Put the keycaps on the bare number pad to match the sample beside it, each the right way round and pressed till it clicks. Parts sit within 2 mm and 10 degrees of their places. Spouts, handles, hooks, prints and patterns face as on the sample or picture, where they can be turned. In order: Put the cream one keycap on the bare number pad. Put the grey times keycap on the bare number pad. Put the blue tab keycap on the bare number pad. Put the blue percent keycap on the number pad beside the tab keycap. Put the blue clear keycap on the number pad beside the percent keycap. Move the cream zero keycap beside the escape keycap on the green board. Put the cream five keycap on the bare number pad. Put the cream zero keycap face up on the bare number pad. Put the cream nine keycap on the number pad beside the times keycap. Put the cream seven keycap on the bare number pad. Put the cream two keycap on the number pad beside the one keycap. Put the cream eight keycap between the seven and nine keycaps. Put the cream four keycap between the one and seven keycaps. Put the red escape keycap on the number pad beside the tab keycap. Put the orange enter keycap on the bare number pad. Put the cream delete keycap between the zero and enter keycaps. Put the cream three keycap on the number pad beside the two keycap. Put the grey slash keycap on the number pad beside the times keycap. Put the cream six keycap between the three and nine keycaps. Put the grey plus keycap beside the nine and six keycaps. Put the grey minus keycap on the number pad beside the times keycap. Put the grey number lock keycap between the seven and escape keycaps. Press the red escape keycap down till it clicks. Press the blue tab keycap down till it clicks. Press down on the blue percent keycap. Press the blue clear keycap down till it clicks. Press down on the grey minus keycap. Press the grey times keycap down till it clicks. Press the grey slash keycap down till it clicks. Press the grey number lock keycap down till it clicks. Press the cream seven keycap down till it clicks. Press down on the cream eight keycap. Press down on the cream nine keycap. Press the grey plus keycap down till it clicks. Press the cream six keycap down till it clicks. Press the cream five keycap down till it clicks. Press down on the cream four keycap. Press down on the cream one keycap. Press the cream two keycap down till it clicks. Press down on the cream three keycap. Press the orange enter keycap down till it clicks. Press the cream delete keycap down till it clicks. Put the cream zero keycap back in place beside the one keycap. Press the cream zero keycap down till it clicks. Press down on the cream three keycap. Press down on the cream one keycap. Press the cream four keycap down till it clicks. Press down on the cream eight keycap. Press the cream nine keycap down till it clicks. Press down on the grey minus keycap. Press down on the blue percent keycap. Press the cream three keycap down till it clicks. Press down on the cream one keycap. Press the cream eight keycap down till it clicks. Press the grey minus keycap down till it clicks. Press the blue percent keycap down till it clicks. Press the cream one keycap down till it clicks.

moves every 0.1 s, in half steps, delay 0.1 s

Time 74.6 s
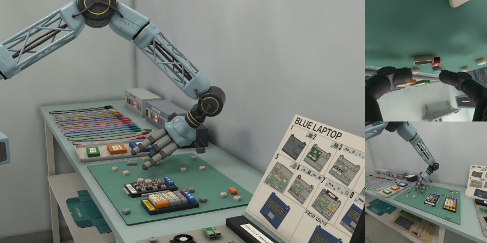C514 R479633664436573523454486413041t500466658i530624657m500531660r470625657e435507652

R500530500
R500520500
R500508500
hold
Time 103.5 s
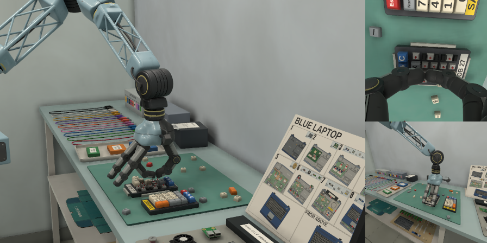C514 R480628605500600501407500463000t500487658i530622659m500508661r470624657e413494673

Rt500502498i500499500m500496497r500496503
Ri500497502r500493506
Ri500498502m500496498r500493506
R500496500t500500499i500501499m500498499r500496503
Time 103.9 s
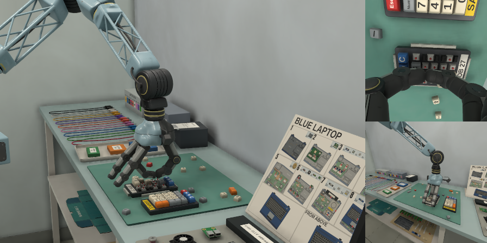C514 R480628605500600500407500463000t500488658i530617664m500507660r470620661e413494673

R498492502t500495500i500504497m500505500r500502499
R488488515500492500500t500491500i500505496m500512500r500506495
R474486535500482500500t500490500m500513500r500507494
R460492553500474500500i500505496
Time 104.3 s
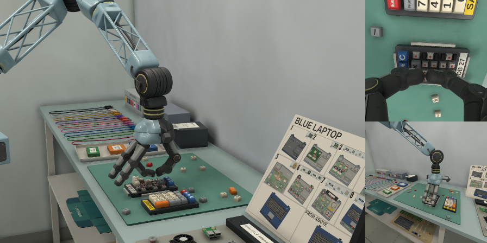C514 R479627608500600500409500460009t500482658i530620661m500514660r470621660e409490674

R449508566500468500500i500504496
R445522569500466500500m500502500
R447530568500468500500i500504497e458484523
R459530551500476500500i500503497
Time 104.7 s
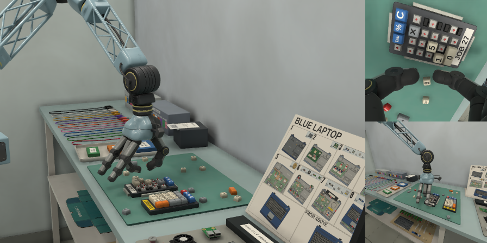C514 R468629621501600500420501440021t500477657i530621660m500521660r470625657e399485678

R476524533500486502500i500503497
R489512511500494502500
R498504504
hold
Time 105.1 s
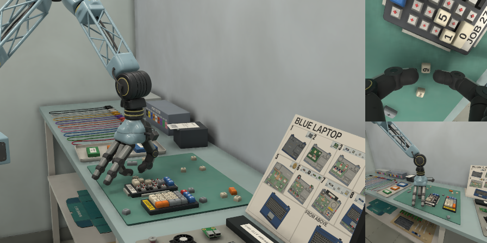C514 R464633627500600500426500433021t500476657i530624657m500521660r470625657e398485679

hold
R500502498
R500510498t500504500m500496500
R500518498500502500500t500505500m500495500
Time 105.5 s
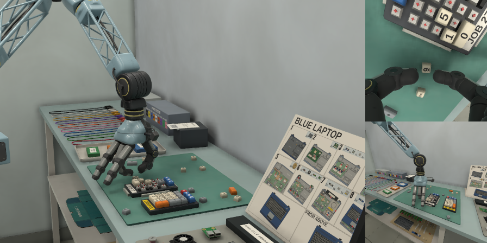C514 R464634627500600500426500433020t500477658i530624657m500520660r470625657e398485679

R500516500
R500508500t500504500m500495500
Rm500495500
Rt500503500m500495500
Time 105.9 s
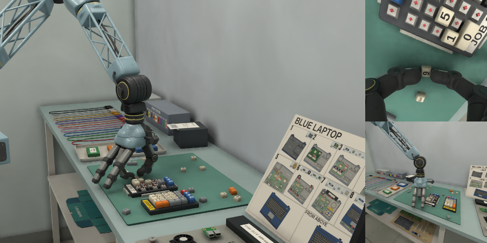C514 R464636627500600500426500433010t500481658i530624657m500515660r470625657e400486679

Rt500504500m500495500
R500498500t500500499i500499501m500498498r500499501
R502492498t500501499i500494505m500497498r500494505
R503484494500502500500i500493506r500493506
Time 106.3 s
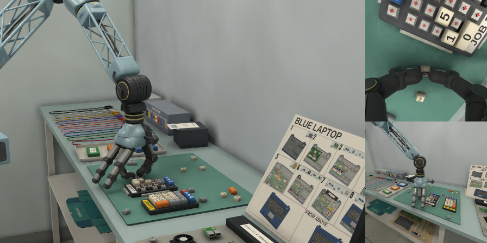C514 R464635627500600500426500433008t500481658i530623658m500513660r470623658e399486679

R518470478500512500500t500503499i500492506m500496499r500492506
R533460458500520500500i500492506r500492506
R546462440500528500500
R553470432500532500500i500496503m500496498r500495503
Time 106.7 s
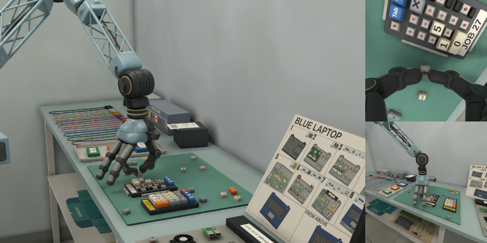C514 R470628619500600500417500444008t500482658i530613666m500513661r470614666e401486677

R552488430500532500500
R549502436500530500500e557540486
R533510456500522500500e543534493
R518510480e524520495
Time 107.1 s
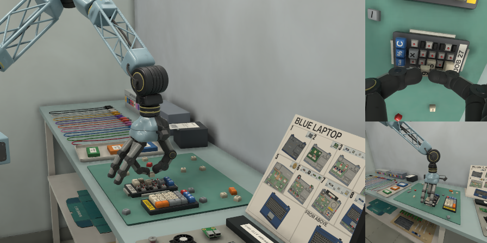C514 R479628606499600500408499462008t500482658i530612667m500513661r470610667e412493674

R505506491500504498500e508506497
hold
hold
hold
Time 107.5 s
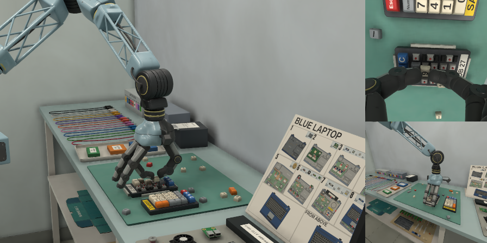C514 R480628605500600500407500464008t500482658i530612667m500513661r470610667e413494673

R500506500
R500512502
R500516500
R500512500
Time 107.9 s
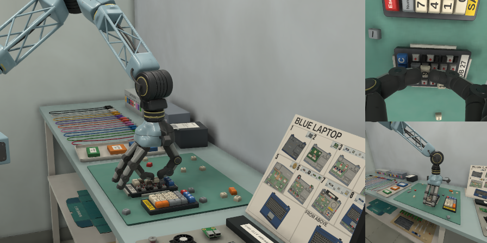C514 R480630605500600500407500463008t500482658i530612667m500513661r470610667e414495673

R500508500
hold
hold
Rt500501500m500498499
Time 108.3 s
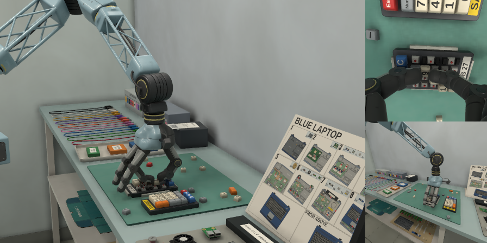C514 R480631605500600500407500464008t500482658i530612667m500514661r470610667e415495673

Rt500500501m500499500
Rt500499500m500501500
hold
Rt500498500m500502500
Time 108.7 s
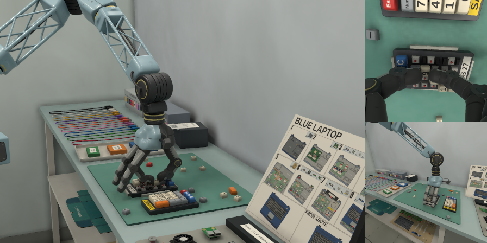C514 R480631605500600500407500464008t500482658i530612667m500514661r470610667e415495673

Rt500497501m500502500
Rt500493501i500501499m500505500r500501499
Rt500491501i500507495m500507499r500507495
R500500500t500491501i500510493m500505499r500509494
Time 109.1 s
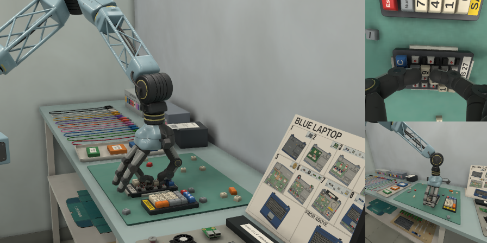C514 R480631605500600500407500464018t500478658i530613666m500519661r470612666e415495673

Ri500509493r500508495
Rt500495501i500506495r500507495
Rr500505496
Rt500498500i500503498
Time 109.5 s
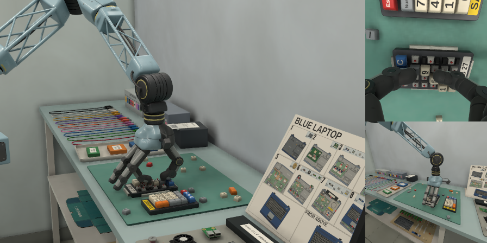C514 R480631605500600500407500463025t500472658i530623659m500521660r470622660e415495673

Rt500500501r500502498
R500496500t500501500
R500490502500498500500r500501499
R507482509500490500500t500503500
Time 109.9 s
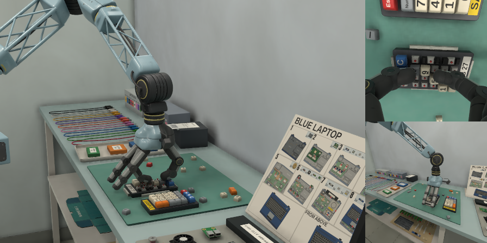C514 R480630606500600500407500463026t500472658i530623658m500521660r470624657e414495673

R517476522500476500500t500504500i500502498
R533474541500454500500t500504500
R549476559500432500500
R563482573500414500500
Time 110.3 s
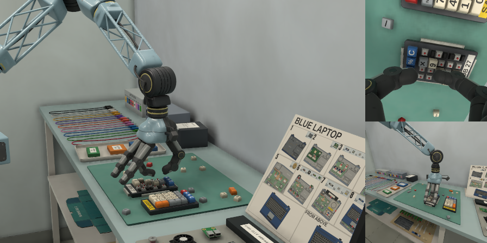C514 R487625613500600500423500436022t500476658i530623659m500521660r470624657e411491673

R570492585500404500500
R572500588500400500500e511508495
R572504588502400500500e517512494
R570510587502400500500e523518491
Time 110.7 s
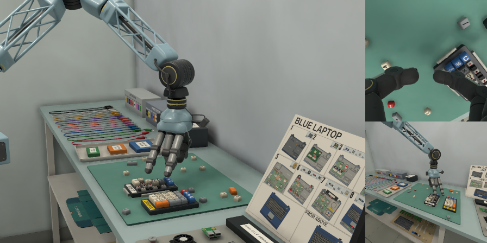C514 R500624629499600499475499403021t500476658i530623659m500521660r470624657e413493672

R570520583502402500500e529522489
R561528576502414498500e533528490
R551532561504430498500e531528492
R533530541502452500500e526526495
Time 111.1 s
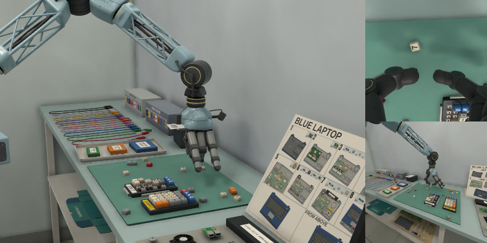C514 R514629647500600499546500411021t500476658i530623659m500521660r470624657e420499670

R519524522502474500500
R507514507
R502506500502498498500
hold
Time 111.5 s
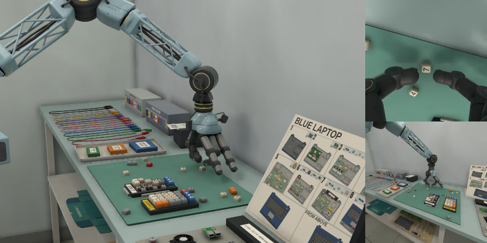C514 R517633650500600500557500418021t500476658i530623659m500521660r470624657e422501670

R498500500
hold
R500504500t500502500i500502498m500496500
R500514500500502500500t500504500m500495500
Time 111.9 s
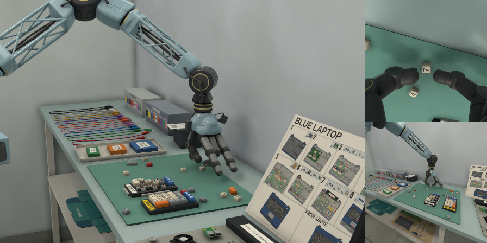C514 R517633650500600500557500417021t500476658i530623659m500521660r470624657e422501669

R500518500t500504500m500495500
Rt500504500m500495500
R500502500t500504500m500495500
Rt500504500m500495500
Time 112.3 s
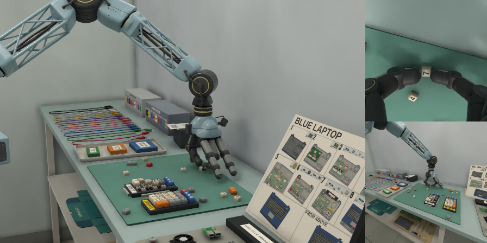C514 R517636650500600500556500417011t500480658i530622659m500515660r470624657e423502670

Rt500504500m500495500
Rt500500499m500498499
R500496498t500501498i500500499m500497498r500496504
R498490498i500498502r500493506
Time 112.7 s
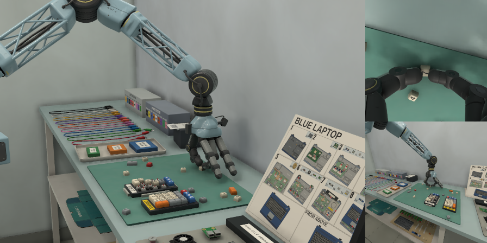C514 R517635650500600500556500417008t500481658i530620661m500513661r470623658e423502670

R491476493500510500500t500503498i500497502m500496498r500493506
R480462484500524500500i500499501
R464456468500546500500t500503499r500495503
R446462450498568500500
